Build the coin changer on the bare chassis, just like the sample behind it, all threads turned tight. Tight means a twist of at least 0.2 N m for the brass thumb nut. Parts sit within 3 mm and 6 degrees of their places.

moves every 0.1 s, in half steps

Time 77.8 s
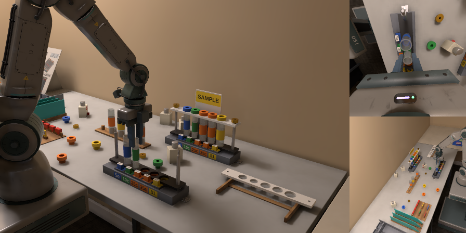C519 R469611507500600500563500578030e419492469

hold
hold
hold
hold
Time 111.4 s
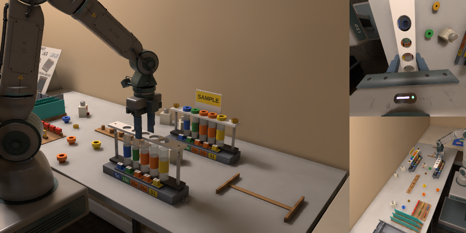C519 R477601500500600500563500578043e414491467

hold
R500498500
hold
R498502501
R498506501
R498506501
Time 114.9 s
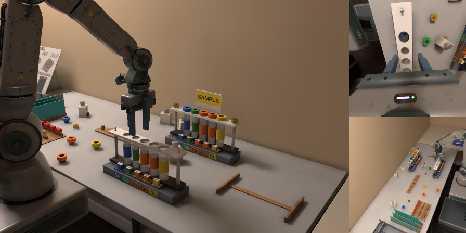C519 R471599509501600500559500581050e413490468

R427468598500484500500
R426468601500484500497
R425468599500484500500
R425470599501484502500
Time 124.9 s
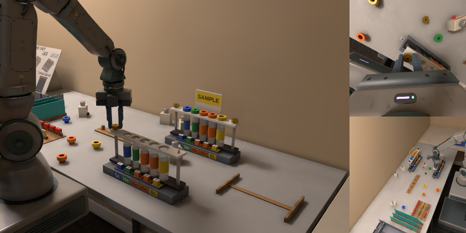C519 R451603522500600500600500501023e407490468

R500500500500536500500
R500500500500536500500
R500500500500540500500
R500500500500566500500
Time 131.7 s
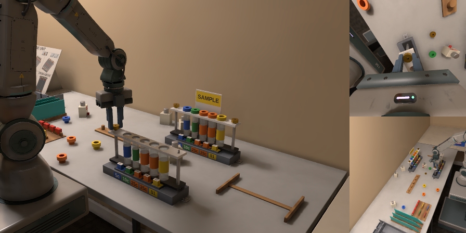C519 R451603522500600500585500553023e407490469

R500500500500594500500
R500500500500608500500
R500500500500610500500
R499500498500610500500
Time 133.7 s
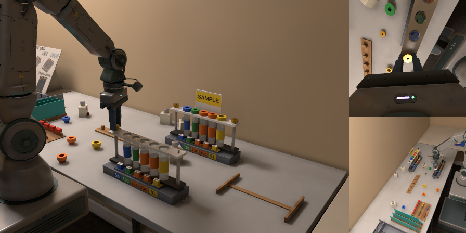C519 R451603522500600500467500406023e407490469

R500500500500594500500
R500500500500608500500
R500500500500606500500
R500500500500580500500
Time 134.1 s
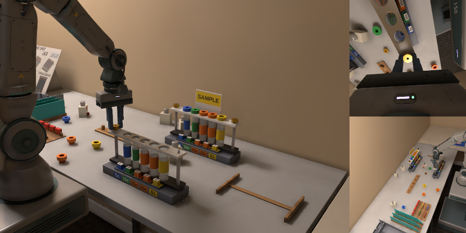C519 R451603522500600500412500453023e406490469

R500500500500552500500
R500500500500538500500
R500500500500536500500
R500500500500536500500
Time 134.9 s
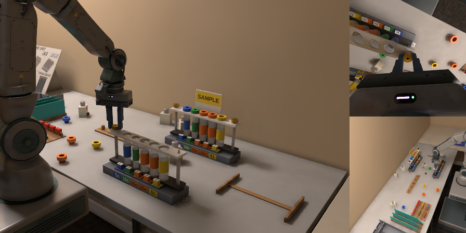C519 R451603522500600500404500529031e406490469

R500500500500438500500
R500500500500398500500
R500500500500390500500
R500500500500390500500
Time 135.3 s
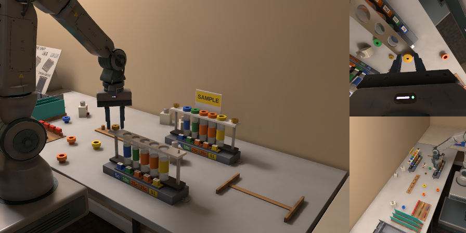C519 R451603522500600500405500469033e406490469

R500500500500390500500
R500500500500390500500
R500500500500390500500
R500500500500390500500
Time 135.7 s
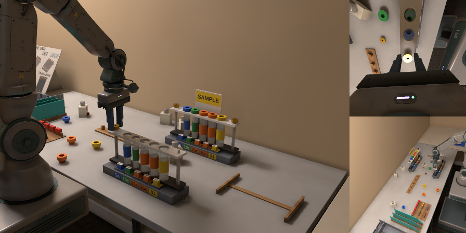C519 R451603522500600500458500409033e406490469

R500498500500390500500
R500498500500388500500
R500500500500388500500
R500500500500390500500
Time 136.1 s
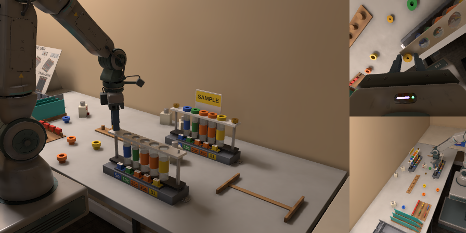C519 R451603522500600500538500408033e406490469

R500500500500390500500
R500500500499390498500
R500500500499390498500
R500500500500390500500
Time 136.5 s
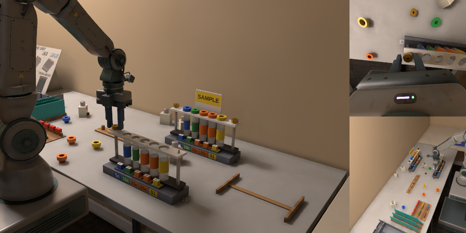C519 R451603522501600500594499465033e406490469

R502500499500390500500
R502500499500390500500
R500500500498390501500
R500500500500390500500
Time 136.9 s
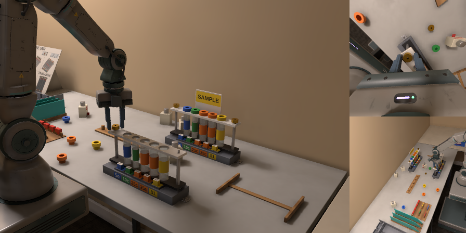C519 R451603522500600500589500545033e407490469

R500500500500390500500
R500500500500390500500
R500500500500390500500
R500500500500390500500
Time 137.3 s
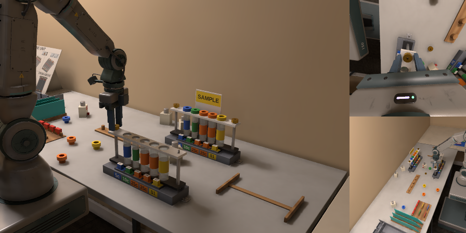C519 R451603522500600500538500593033e407490469

R500500500500390500500
R500500500500390500500
R500500500500396500500
R500498500500434500500
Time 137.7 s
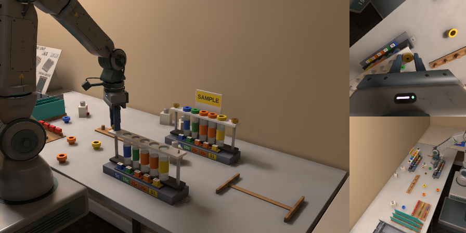C519 R451603522500600500450500587033e407490469

hold
R500500500
hold
R500500500500508500480
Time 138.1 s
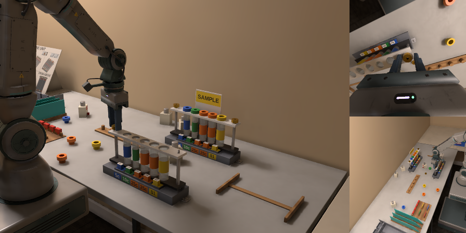C519 R451603522500600500442500581033e406490469

R500500500500546500500
R502500499500586500500
R500500500500606500500
R500500500500610500500
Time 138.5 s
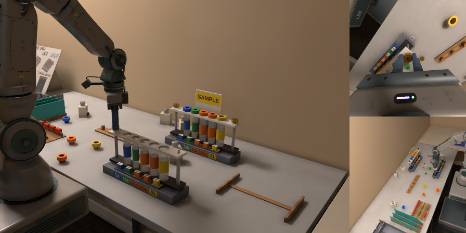C519 R451603522500600500481500598023e407490469

R500500500500610500500
R500500500500606500500
R500500500500580500500
R500500500500552500500
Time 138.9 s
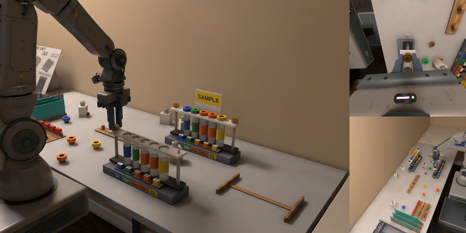C519 R451603522500600500560500580023e406490469

R500500500500540500500
R500500500500538500500
R500500500500536500500
R500500500500540500500
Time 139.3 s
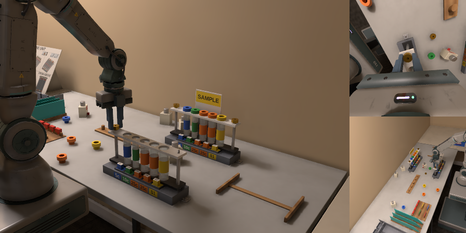C519 R451603522500600500580500560023e406490469

R500500500500566500500
R500500500500594500500
R500500500500608500500
R500500500500610500500
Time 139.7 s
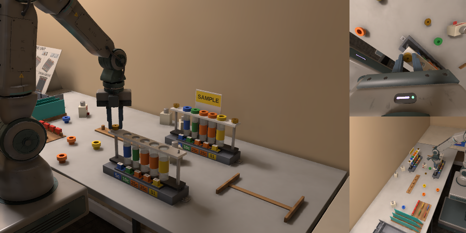C519 R451603522500600500599500512023e406490469

R500500500500610500500
R500500500500610500500
R500500500500610500500
R500500500500610500500
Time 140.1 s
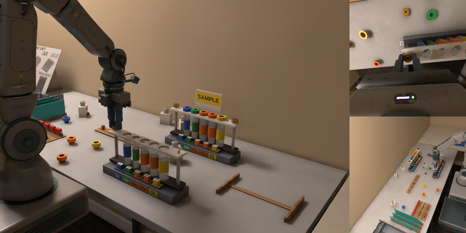C519 R451603522500600500569500428023e406490469

R500500500500610500500
R500500500500610500500
R500500500500610500500
R500500500500612500500
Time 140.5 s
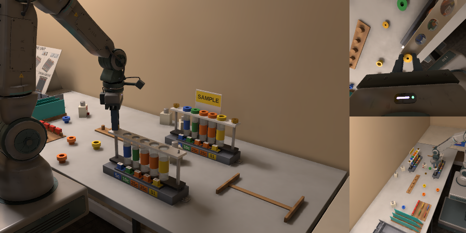C519 R451603522500600500494500400023e406490469

R500500500500612500500
R500500500500610500500
R500500500500610500500
R500500500500610500500
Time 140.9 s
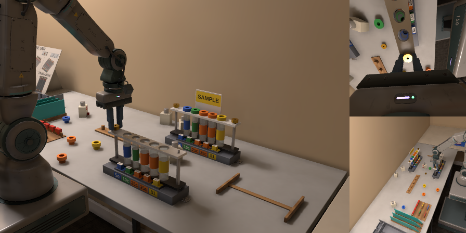C519 R451603522500600500423500437023e406490469

R500500500500610500500
R500500500500610500500
R500500500500610500500
R500500500500596500510
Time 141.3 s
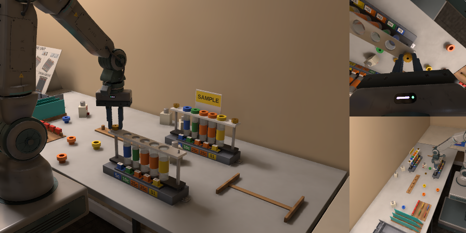C519 R451603522500600500401500513023e406490469

R500500500500520500500
R500500500500438500500
R500500500500398500500
R500500500500390500500
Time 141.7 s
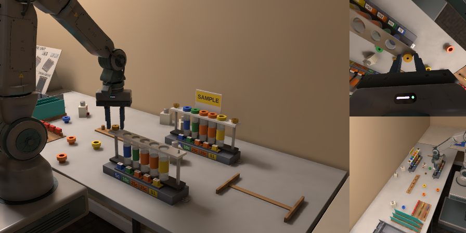C519 R451603522500600500401500490033e406490469

R500500500500388500500
R500500500500388500500
R500500500500390500500
R500500500500390500500
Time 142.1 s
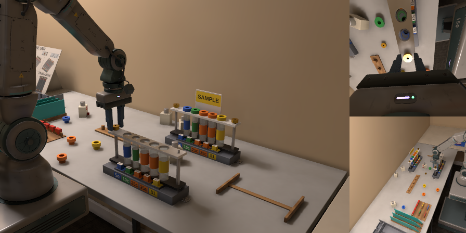C519 R451603522500600500440500420033e406490469

R500500500500390500500
R499500498500390500500
R499500498500390500500
R500500500500390500500
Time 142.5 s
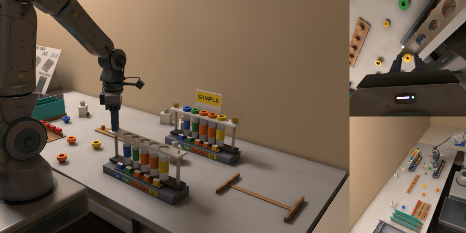C519 R451603522500600500518500402033e406490469

R502500499498390501500
R502500499499390498500
R500500500500390500500
R500500500500390500500
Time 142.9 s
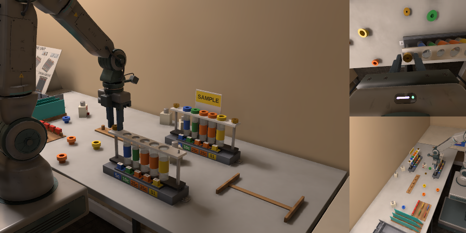C519 R451603522500600500584500446033e406490469

R501500502500390500500
R500500500500390500500
R500500500500390500500
R500500500500390500500
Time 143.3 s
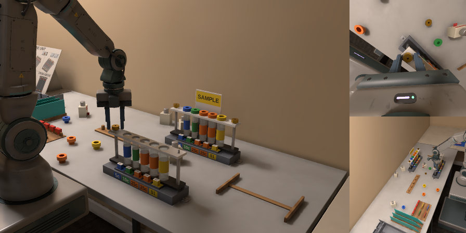C519 R451603522500600500597500525033e406490469

R500500500500390500500
R500500500500390500500
R500500500500390500500
R500500500500388500500
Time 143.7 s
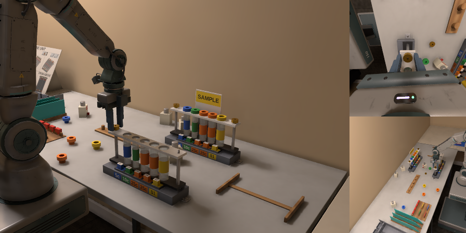C519 R451603522500600500547500588033e407490469

R500500500500388500500
R500500500500390500500
R500500500500390500500
R500500500500398500500
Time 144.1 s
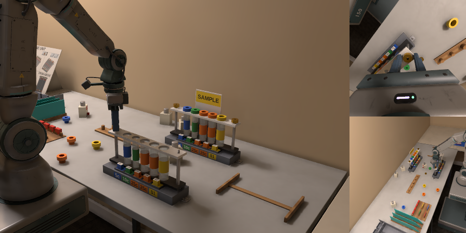C519 R451603522500600500467500594033e407490469

R500500500500436500500
R502500499500476500500
hold
hold
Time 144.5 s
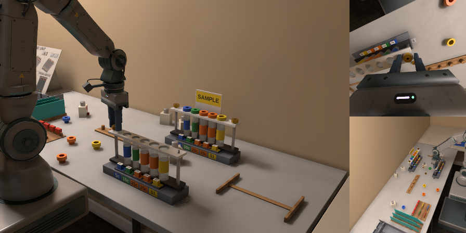C519 R451603522500600500441500581033e407490469

R500498500500546500480
R500498500500592500500
R500500500500610500500
R500500500500610500500
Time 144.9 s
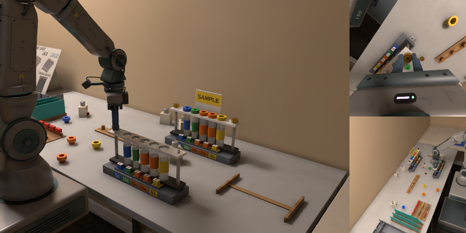C519 R451603522500600500491500600023e407490469

R500500500500610500500
R500500500500610500500
R500500500500610500500
R500500500499612498500
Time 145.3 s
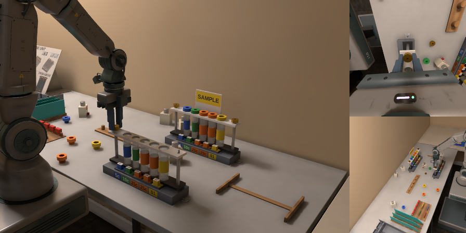C519 R451603522500600500567500575023e407490469

R500500500499612498500
R500500500500610500500
R500500500500610500500
R500500500500606500500
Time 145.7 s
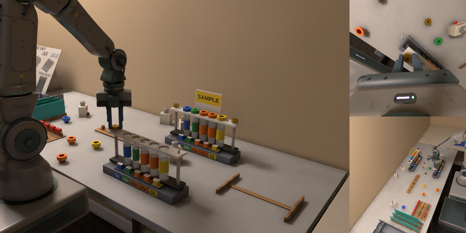C519 R451603522500600500599500512023e407490470

R500500500500580500500
R500500500500552500500
R500500500500538500500
R500500500500536500500
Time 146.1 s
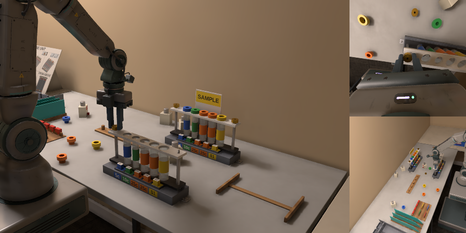C519 R451603522500600500590500456023e406490470

R500500500499536498500
R500500500499542498500
R500500500500566500500
R500500500500594500500
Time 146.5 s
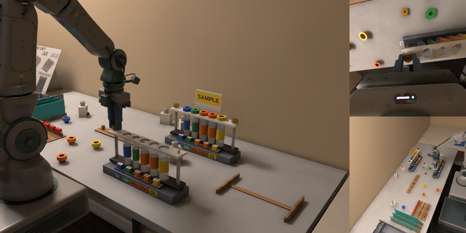C519 R451603522500600500568500427023e406490470

R500500500500608500500
R500500500500610500500
R500500500500610500500
R500500500499610498500
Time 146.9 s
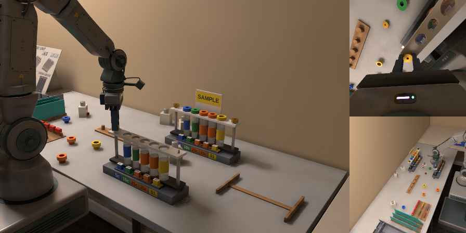C519 R451603522500600500494500400023e406490470

R500500500499610498500
R500500500500610500500
R500500500500610500500
R500500500500606500500
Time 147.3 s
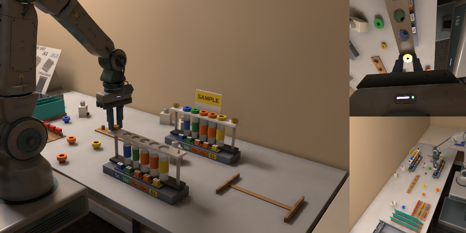C519 R451603522500600500423500436023e406490470

R500500500500580500500
R500500500500552500500
R500500500500540500500
R500500500500538500500
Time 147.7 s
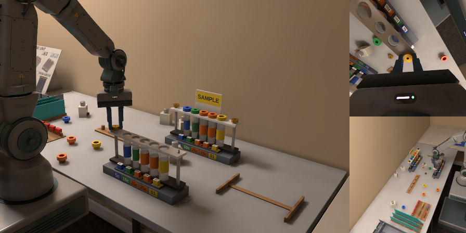C519 R451603522500600500402500478023e406490470

R500500500500536500500
R500500500500540500500
R500500500500566500500
R499500498500580500510
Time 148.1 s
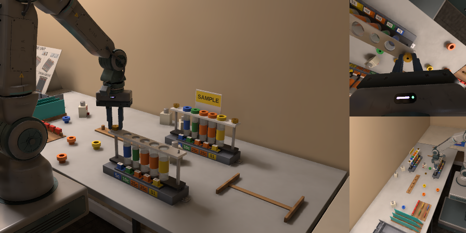C519 R451603522500600500401500515023e406490470

R499500498500520500500
R500500500500442500500
R500500500500404500500
R500500500500398500500
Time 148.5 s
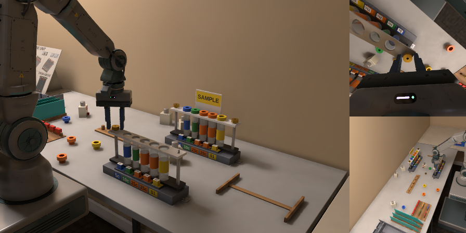C519 R451603522500600500400500493033e406490470

R500500500500398500500
R502500499500396500500
R502500499500396500500
R500500500500396500500
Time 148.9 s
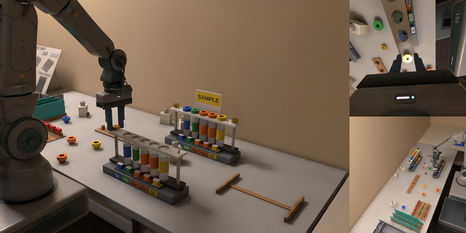C519 R451603522500600500434500425033e406490470

R498500501500398500500
R500500500500398500500
R500500500500396500500
R500500500500396500500
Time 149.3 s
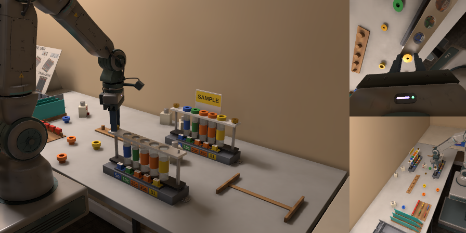C519 R451603522501600500504500400033e406490470

R500500500498398501500
R502500499498398501500
R500500500500396500500
R500498500500396500500
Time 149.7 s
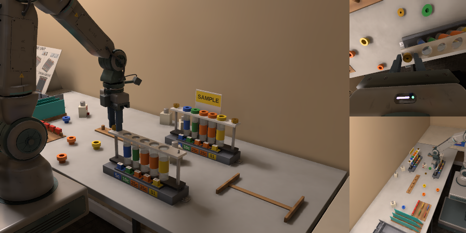C519 R451603522500600500566500424033e406490470

R500498500500398500500
R500500500500398500500
R500500500500396500500
R500500500500396500500
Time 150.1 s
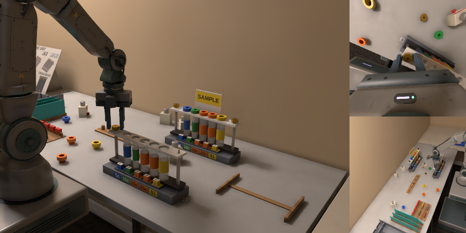C519 R451603522500600500600500501033e406490469

R500500500500398500500
R500500500500398500500
R500500500500396500500
R500500500500404500500
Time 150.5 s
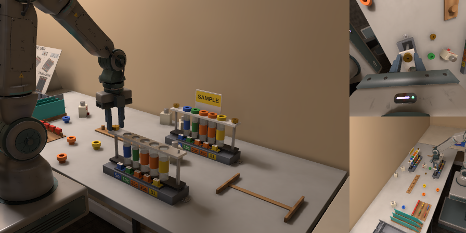C519 R451603522500600500571500570033e406490469

R500500500500440500500
R500500500500478500500
hold
hold
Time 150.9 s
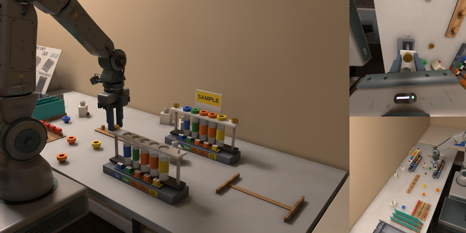C519 R451603522500600500549500587033e406490469

R500500500500542500480
R500500500500582500500
R500500500500598500500
R500500500500600500500
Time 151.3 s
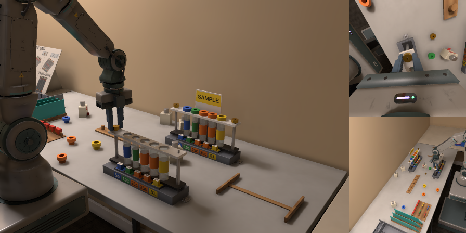C519 R451603522500600500579500562025e406490470

R500500500500600500500
R499500498500598500500
R499500498500598500500
R499500498500600500500
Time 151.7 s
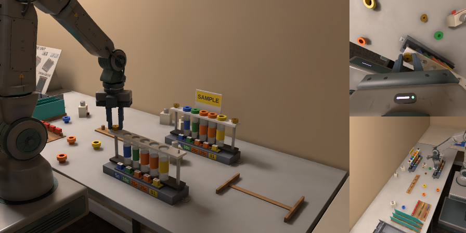C519 R451603522500600500599500483025e406490470

R499500498500600500500
R499500498500598500500
R499500498500598500500
R499500498500596500500
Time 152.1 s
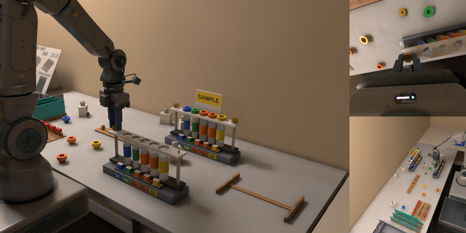C519 R451603522500600500562500421025e406490470

R499500498500578500500
R499500498500560500500
R499500498500552500500
R499500498500550500500
